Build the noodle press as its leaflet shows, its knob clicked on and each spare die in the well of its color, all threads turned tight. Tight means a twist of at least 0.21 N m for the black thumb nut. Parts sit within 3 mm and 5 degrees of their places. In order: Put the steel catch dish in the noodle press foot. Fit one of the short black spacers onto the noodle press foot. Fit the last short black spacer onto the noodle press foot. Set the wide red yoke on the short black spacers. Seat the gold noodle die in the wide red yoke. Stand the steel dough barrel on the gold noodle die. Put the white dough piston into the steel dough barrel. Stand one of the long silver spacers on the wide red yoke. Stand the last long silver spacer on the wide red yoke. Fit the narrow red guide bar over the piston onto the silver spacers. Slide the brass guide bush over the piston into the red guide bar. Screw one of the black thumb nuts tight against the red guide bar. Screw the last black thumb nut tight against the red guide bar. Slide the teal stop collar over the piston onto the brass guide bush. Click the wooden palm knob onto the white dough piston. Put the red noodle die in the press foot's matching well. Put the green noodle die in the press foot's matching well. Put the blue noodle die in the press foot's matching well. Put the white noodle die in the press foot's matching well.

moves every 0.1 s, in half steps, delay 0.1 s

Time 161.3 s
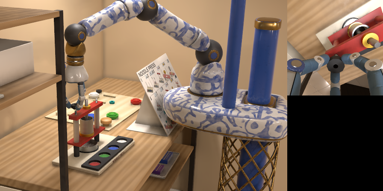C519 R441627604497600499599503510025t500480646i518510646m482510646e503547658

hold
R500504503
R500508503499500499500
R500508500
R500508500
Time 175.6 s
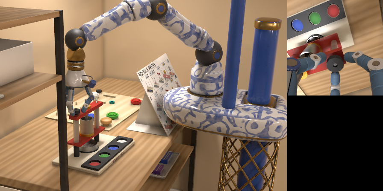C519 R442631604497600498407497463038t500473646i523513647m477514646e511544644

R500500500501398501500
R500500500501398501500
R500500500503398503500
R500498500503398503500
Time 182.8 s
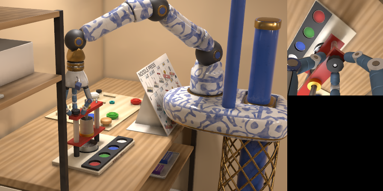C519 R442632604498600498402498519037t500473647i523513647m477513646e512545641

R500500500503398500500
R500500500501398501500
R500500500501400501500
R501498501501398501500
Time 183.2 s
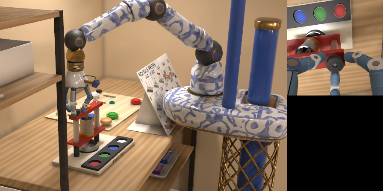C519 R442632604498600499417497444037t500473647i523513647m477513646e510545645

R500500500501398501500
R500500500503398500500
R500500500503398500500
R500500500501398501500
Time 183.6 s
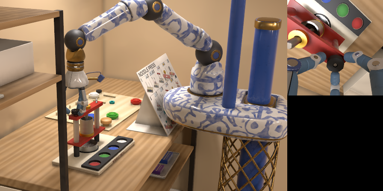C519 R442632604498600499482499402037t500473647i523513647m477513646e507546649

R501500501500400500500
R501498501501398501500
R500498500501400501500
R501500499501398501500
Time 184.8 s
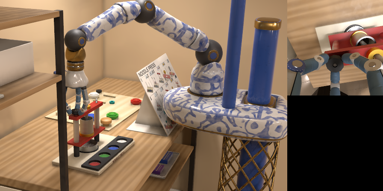C519 R442632604498600499588503547029t500478647i519512647m480511647e501550659

Rt500510496i488491494m512494494
hold
R501498499499514499500i489491494
R501498499499552499500t500509496m511494495
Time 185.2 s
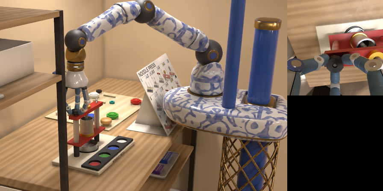C519 R442632605498600499588503548026t500480646i518511646m482511646e500550659

R500498500499586499500t500510496i488491494
R500498500499600499500m511492495
R500498500499602499500i487492493
R500498500499602499500
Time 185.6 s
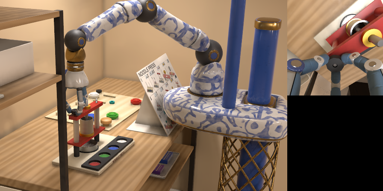C519 R442632604498600499597502476025t500480646i519510646m483511646e503548656

R500500500499602499500m510492495
R500500500499602499500
R500498500499600499500
R500498500499602499500
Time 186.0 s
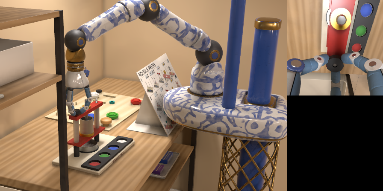C519 R442632604498600499560500420025t500479646i518510646m483511646e504547653

R501500501499604499500
R501500501499604499500
R500500500499602499500
R500500500499602499500
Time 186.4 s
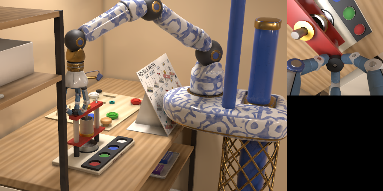C519 R442632604498600499486499401025t500480646i518510646m483511646e507546650

R501500501499602499500
R501500501499602499500m510491495
R500500500499602499500
R500500500499602499500
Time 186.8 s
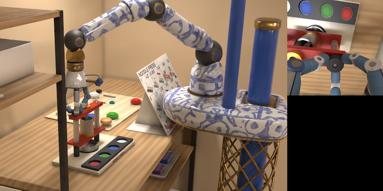C519 R442632604498600499420498440025t500480646i518510646m483511646e509545646

R501500501499602499500
R501500501497602500500
R500500500497602500500
R500500500499600499500
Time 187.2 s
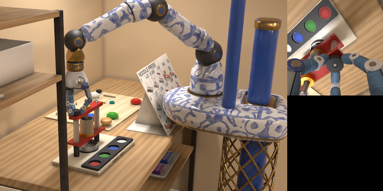C519 R442632604498600498401498514025t500480646i518510646m483511646e511545642

R500500500499602499500
R500500500500602500500
R500500500500602500500
R500500500497602500500
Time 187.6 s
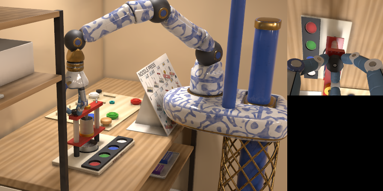C519 R442632604498600499439500579025t500479646i518510646m483511646e513546638

R500500500497602500500
R500500500499602499500
R500500500499602499500i488491493m509491494
R500500500500602500500
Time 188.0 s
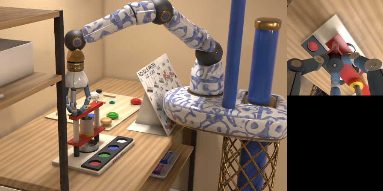C519 R442632605498600498522502598025t500479646i518510646m483511646e516547634

R500500500500602500500t500507497i492494496m506494496e514510474
R500500500499602499500t500502499i498499499m502499499
R500500500499590499500t500499500i500501500m500501500
R500500500500552500500t500499500i501501500m499501500
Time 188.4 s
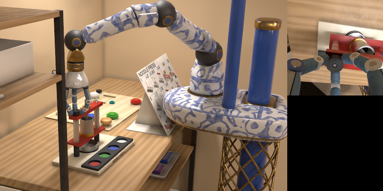C519 R442632604498600498578502563027t500479646i519510646m482511646e518549630

Rt500498500i501501500m498500500
Rt500497500i502501500m497500500
Rt500496500i503502500m496501500
Rt500497500i502501500
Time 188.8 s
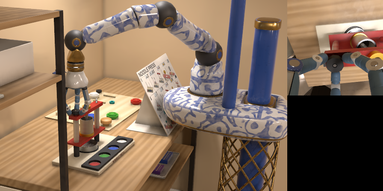C519 R442632604498600499586503551032t500476646i521512646m480512646e518549629

Ri502501500
R500498500500468500500i501501500
R500498500501424501500
R500500500501400501500
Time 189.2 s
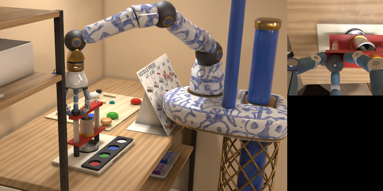C519 R442632604498600499575502566036t500474646i523513646m478514646e518549629

R500500500500394500500
R500498500500392500500m499500500
R500498500501392501500t500499500
R501498501501392501500
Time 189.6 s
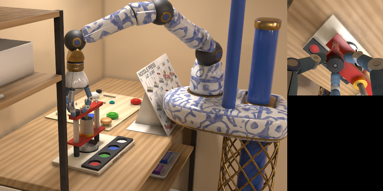C519 R442632604498600498494501600037t500473646i523513646m477514646e515547635

R500498503501392501500
R500500500501394501500
R500500500501396501500
R500500500501392501500
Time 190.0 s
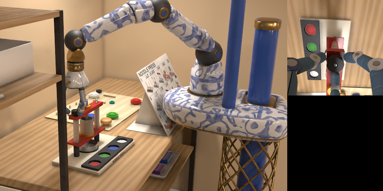C519 R442632604498600499423499563038t500473646i523513646m477514646e513545639

R500500500503394500500
R500498500503394500500
R500498500500394500500
R500500500500394500500e492500514
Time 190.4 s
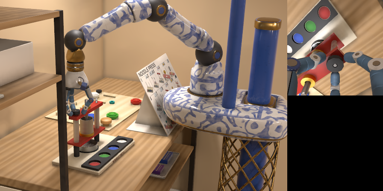C519 R442632604498600499400498497038t500473646i523513646m477514646e511545642

R500500500501392501500
R500500500503394500500
R501498501503394500500
R500500500501394501500
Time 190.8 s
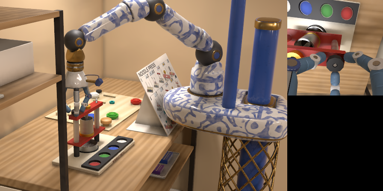C519 R442632604498600499433498425038t500473646i523513646m477514646e509546645

R500500500501392501500
R501500501501392501500
R500498500501394501500
R500498500501394501500
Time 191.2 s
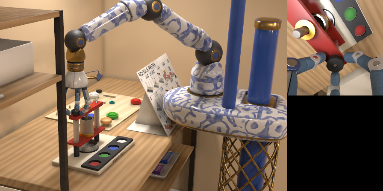C519 R442632604498600499510499400038t500473646i523513646m477514646e507546650

R500500500503394500500
R501500501503394500500
R501498501501394501500
R500498500500394500500
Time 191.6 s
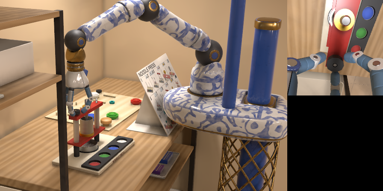C519 R442632604498600499579502439038t500473646i523513646m477514646e504547654

R500500500501394501500t500501500
R500500500501392501500t500506500i495497500m505497500
R500498500501394501500t500512500i490494500m509494500
R500500500500426500500m509494500
